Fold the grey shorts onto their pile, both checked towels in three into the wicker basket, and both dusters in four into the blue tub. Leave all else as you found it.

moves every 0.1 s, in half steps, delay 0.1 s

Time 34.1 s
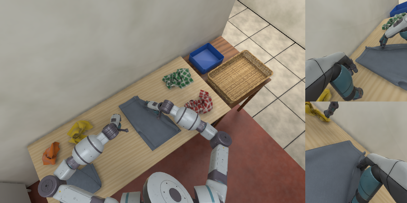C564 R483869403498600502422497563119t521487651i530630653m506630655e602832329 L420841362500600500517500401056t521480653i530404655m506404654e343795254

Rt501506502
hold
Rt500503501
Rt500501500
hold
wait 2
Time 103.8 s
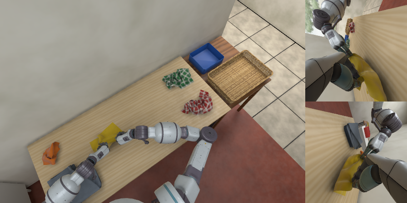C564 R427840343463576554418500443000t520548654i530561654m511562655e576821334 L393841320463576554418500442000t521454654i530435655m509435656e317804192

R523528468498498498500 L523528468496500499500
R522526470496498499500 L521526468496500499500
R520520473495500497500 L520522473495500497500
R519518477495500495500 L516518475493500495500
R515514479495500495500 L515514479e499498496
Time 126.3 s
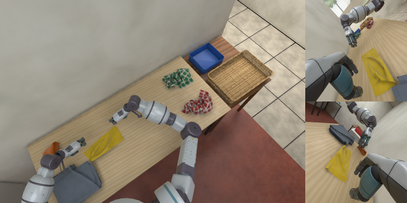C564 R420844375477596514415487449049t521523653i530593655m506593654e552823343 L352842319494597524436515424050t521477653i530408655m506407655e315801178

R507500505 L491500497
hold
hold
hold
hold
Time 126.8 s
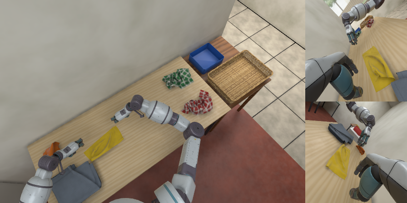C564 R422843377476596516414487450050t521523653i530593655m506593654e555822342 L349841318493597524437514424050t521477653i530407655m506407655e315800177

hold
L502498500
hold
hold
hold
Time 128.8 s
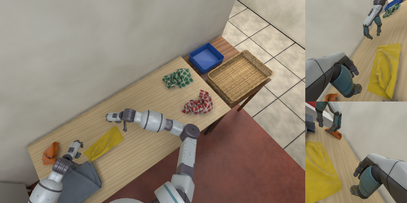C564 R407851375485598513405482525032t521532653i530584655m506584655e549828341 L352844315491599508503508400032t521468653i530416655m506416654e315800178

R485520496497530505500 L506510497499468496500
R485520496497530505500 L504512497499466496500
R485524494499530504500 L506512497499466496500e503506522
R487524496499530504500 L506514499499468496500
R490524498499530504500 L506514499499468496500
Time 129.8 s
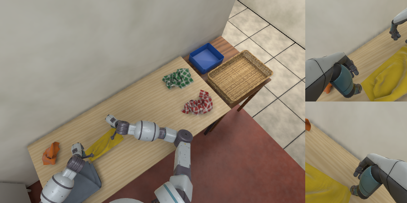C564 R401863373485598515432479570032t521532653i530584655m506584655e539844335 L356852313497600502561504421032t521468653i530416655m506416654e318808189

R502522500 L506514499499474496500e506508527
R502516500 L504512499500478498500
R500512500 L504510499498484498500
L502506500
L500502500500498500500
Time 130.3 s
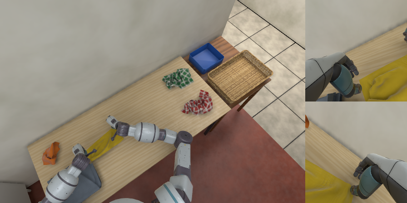C564 R401868373486598515433479571032t521532653i530584655m506584655e539846334 L357855313499600501576502434032t521468653i530416655m506416654e319811195

hold
hold
R500504500
R500506500
R500508500
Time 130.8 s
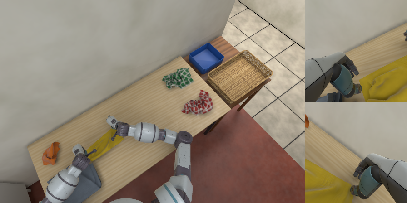C564 R401868373486598515433479571032t521532653i530584655m506584655e539847333 L357855313499600502576502435032t521468653i530416655m506416654e320811195

R500506500
R500506500
hold
hold
R506504497
R515504490e516496500
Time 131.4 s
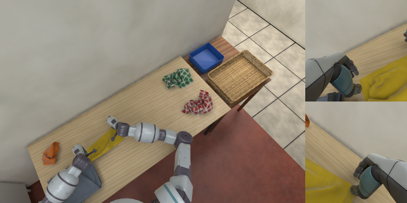C564 R402869373486598515433479571032t521532653i530584655m506584655e540847333 L357855313499600502576502435032t521468653i530416655m506416654e320811195

R522504485e526496498
R527504480t500497501e530498495
R531504477
R531504477t499496501
R529504479t499495501
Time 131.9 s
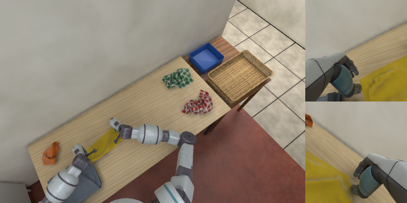C564 R408869368485598515433479571030t522534653i530584655m506584655e546846332 L357855313499600502576502435032t521468653i530416655m506416654e320811195

R527504480
R526504482t499494500
R524506484
R522506485
R520504487t500495501
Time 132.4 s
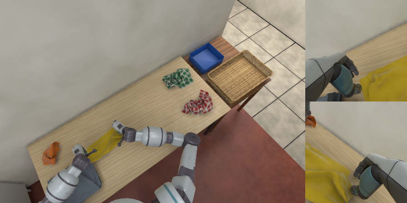C564 R414869363485598515433479571031t521532653i530584655m506584655e553846330 L357855313499600502576502435032t521468653i530416655m506416654e320811195

R516504487
R513504490
R511506490
R509504493
R507502495
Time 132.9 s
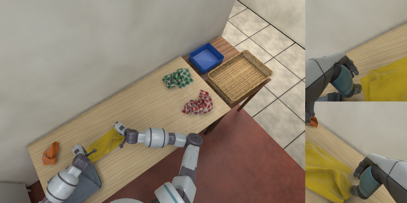C564 R418869360485598515433479571032t521532653i530584655m506584655e557845329 L357855313499600502576502435032t521468653i530416655m506416654e320811195

R504498497
R502486500t500496501e501488506
R502472500e500484510
R502462500t500501500e498482512
R501462496t500504499
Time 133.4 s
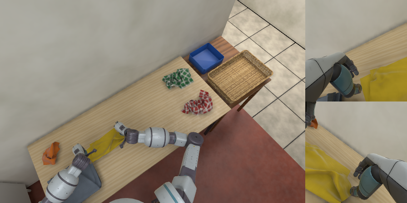C564 R419865360486598515433479571036t521527654i530584655m506584655e558843330 L357855313499600502576502435032t521468653i530416655m506416654e320811195

R500464500
R500474500
R500488500
R500496500
hold
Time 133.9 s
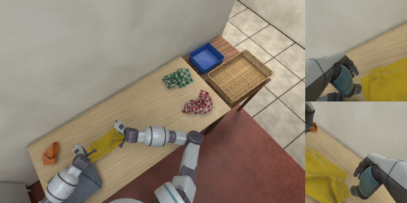C564 R419858360485598515433479571033t521531653i530584655m506584655e557841332 L357855313499600502576502435032t521468653i530416655m506416654e320811195

hold
R498516500
R496532501 L500502500500502500500
R496540501
R498534500 L500504502500502500500
R498524500
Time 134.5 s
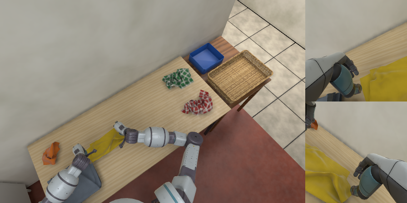C564 R418865360486598515433479571033t521531653i530584655m506584655e557843331 L357855313499600502575502434032t521468653i530416655m506416654e320811195

R500520500 L500504500500502500500
R500516500 L500504500
R500512500 L500504500500502500500
R500506500 L500504502500502500500
R502504498 L498504500500502500500
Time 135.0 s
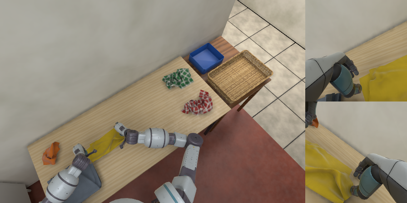C564 R418869360486598515433479571033t521531653i530584655m506584655e557845329 L357856313499600502574502433032t521468653i530416655m506416654e320812194

R505502495 L500506500500502500500
R509502493 L500506500500502500500
R512502488 L500506502500502500500
R516502483t500499501 L500504502500502500500
R517502479e518492497 L500506500500502500500
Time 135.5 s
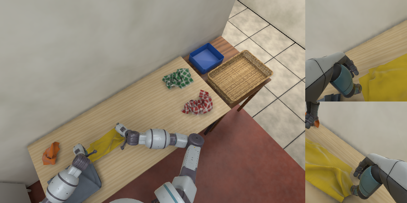C564 R420869358486598515433479571031t521533653i530584655m506584655e559845328 L357858314499600502573502431032t521468653i530416655m506416654e320812194

R517502481t500498501 L500506498500502500500
R514502486t500496501 L500506500
R509500491 L500506500500502500500
R505492493 L500506502
R501480496t500496500 L498506500500502500500
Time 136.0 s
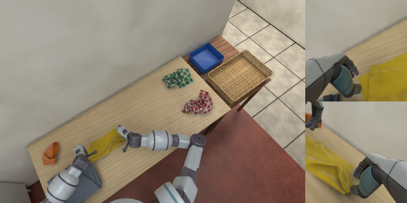C564 R424869354486598515433479571031t521532654i530584655m506584655e563844327 L357859313499600502571502430032t521468653i530416655m506416654e320813193

R500470498t500499500 L500506500500502500500
R498470500 L500508500500502500500
R486478504495502497500t500501500 L500508500500502500500
R471486508493504493500 L500506500500502500500
R453492513491504491500 L498506500
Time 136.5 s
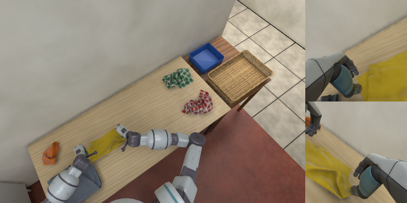C564 R422863354487598513434481572033t521531654i530584655m506584655e561843329 L357861314499600501570502429032t521468653i530416655m506416654e320814193

R442494515490504489500 L498508500
R442494515490506489500 L498508500
R447496512493506491500e424498518 L500508500
R459502510495504495500 L500508500
R469508509495502497500 L502508500
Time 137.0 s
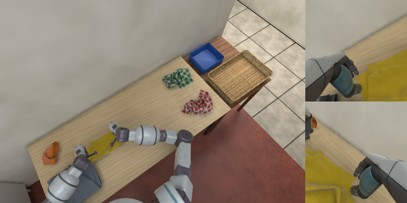C564 R409861357496600506436493576033t521531654i530584655m506584655e540844335 L357863314499600501570502428032t521468653i530416655m506416654e320814192

R479516505496502499500 L502510500
R484520504498502498500 L500510500
R492514501 L500506500
R496506501
hold
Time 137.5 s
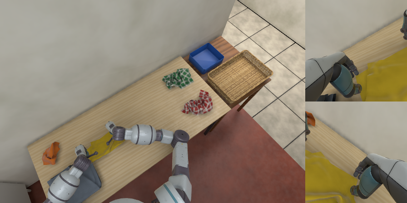C564 R404865358498600503437496577033t521531654i530584655m506584655e533845335 L357865314499600501570502428032t521468653i530416655m506416654e320815192

hold
R500504498 L500506500
R500510498 L500512502
R500514498 L500516502e500500502
R502514500 L502516502
R502516500498500498500 L502514502
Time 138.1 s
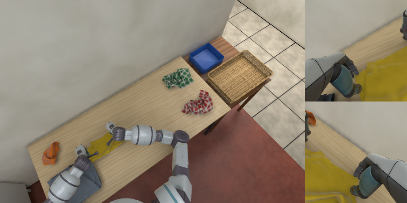C564 R404867358498600503437496577033t521531654i530584655m506584655e534846335 L357867314499600501570502428032t521468653i530416655m506416654e320816192

R502516498 L502516502
R500514498 L501516504
R500512498 L500514502
R500508500t500501500 L500506502
R500508500
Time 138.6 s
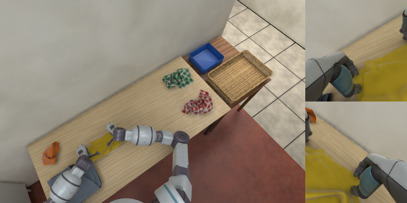C564 R404870357498600502437497577033t521531654i530584655m506584655e534847334 L358871314499600501570502428032t521468653i530416655m506416654e321817193

Rt501500500
hold
Rt501502500i500498500m500498500 Lt501498500i500502500m500501500
Rt501505500i500495500m500494500 Lt501495500i500505500m500504500
hold
Rt501506500i500495500m500494500 Lt500495500i500505500m500505500
Rt500505500i500495500m500494500 Lt500496500i500505500m500505500
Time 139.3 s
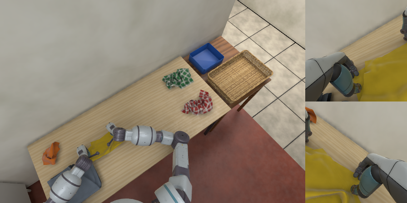C564 R405870357499600502437498577025t521534653i530580655m506579655e534847334 L358871314499600501570502428026t521465653i530420655m506419654e321817193

Rt500506500i500495500m500494500 Lt500496500i500505500m500505500
Rt500506500i500495500m500494500 Lt500496500i500505500m500505500
Rt500506500i500495500m500494500 Lt500495500i500506500m500505500
Rt501506500i500495500m500494500 Lt500495500i500506500m500505500
Rt501507500i500494500m500494500 Lt500494500i500506500m500505500
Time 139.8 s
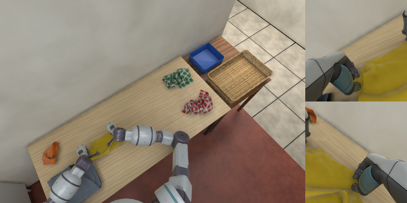C564 R404870357498600502437498577010t521541654i530572655m506570655e534847334 L358870314499600501570502428014t521461653i530427655m506426654e321817193

Rt501507500i500494500m500494500 Lt501494499i500506499m500505500
Rt500507499i500494499m500494499 Lt501494499i500507499m500505500
Rt500508499i500494499 Lt500494500i500506500m500505501
Rt500508499i500495499 Li500505500m500505500
Rm500499500 Lt500495500m500505500
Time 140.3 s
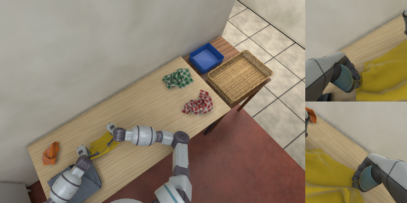C564 R404870357498600502437498577000t521549654i530565655m506561654e534847334 L358871314499600502570502428000t521454653i530436655m506434655e321817193

Rt501511497i500494498m500497499 Lt500493499
Rt503523491i499485494m501492496 Lt500492499
Rt505535484i498477490m501489494
Rt505537482i498475488m501488493 Lt502483494i499509496m500505497
Rm501489494 Lt504471488i499518492m501509495
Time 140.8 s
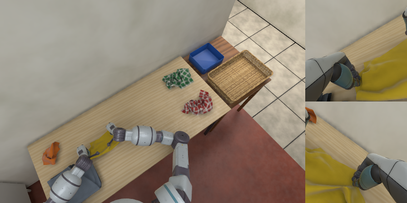C564 R404870357498600502437497577000t521553653i531564655m506559654e534847334 L358870314499600502570502428000t521452655i530438655m506439655e321817193

Lt506461481i498525488m501512493
hold
Lt507462482m502508495
hold
hold
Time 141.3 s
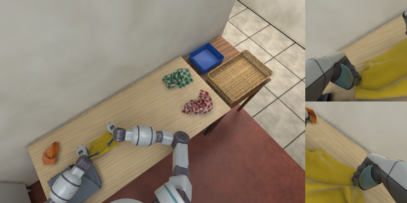C564 R404870357498600502437497577000t520554653i531563655m504557653e534847334 L358871314499600502570502428000t520449653i531440654m505443652e321817193

Lm500509495
hold
hold
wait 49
R500500502t506534483m503493495 L500500502t505464483i497522489
R500494502t504521490i498487493m502500498 L500494502t504476489i498511494m498502497
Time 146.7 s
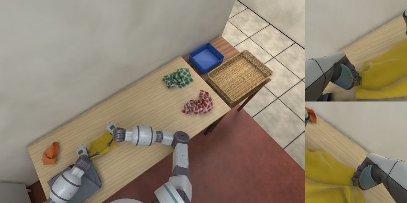C564 R404870357498600502437497577000t520554653i531563655m505557653e534847334 L358871314499600501570502428000t521449654i531440654m508442653e321817193

R500488502t502496498i499508500m500515501 L500488502t501502497i499491500m499486501
R500484500t500481501i500519500m499525502 L500482500t500519500i500479500m499473503
R498484500498500498500t500477502i500517501 L500484500498500498500t501522502i500481501m499479503
R498488502495500497500i500514500m500514501 L498486500495500495500t500517501i500484500m499486500
R497490507493500495500t500491500 L497490505495500495500t500507500m499495499
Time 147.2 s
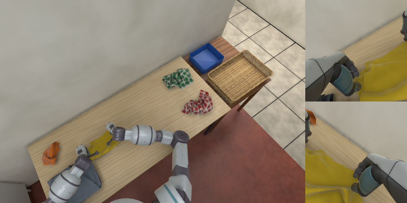C564 R404867357499600501437499577026t521536654i530581655m506582655e533846334 L358867314500600501570501428027t521466653i530419655m506418655e321816193

R495492509493500493500 L495490505495500495500i500497500
R491490509493500493500 L493492507493500493500
R491492509493500495500 L491492509493500493500
R490494514493500495500 L490492512495500495500e498486512
R490496516495500495500 L489494510495500495500
